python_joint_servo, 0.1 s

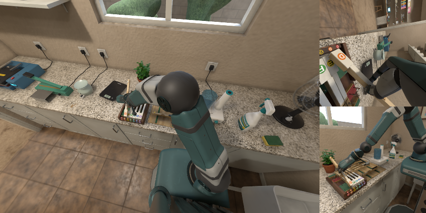R joints -55 32 110 -15 -51, 433 504 145, 62 7 -78, -6 100 4, 1, tips 15 35 124, 16 57 126, 7 44 64. Torso joints 698. Base. Head 10 56. Camera 10 186 757, 55 10 -83, 17 -98 0
arm.servo_j([-0.961, 0.560, 1.915, -0.258, -0.889])
arm.gripper.move(0.001)
arm.move_thumb(0.015, 0.035, 0.124)
arm.move_index(0.016, 0.057, 0.126)
arm.move_middle(0.007, 0.044, 0.064)
torso.move(0.698)
base.move(0.000, 0.000, 0.000)
head.move(0.175, 0.977)

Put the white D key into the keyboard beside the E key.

arm.servo_j([-0.943, 0.637, 1.890, -0.334, -0.924])
arm.move_thumb(0.016, 0.046, 0.121)
arm.move_index(0.018, 0.045, 0.122)
arm.move_middle(0.007, 0.044, 0.063)
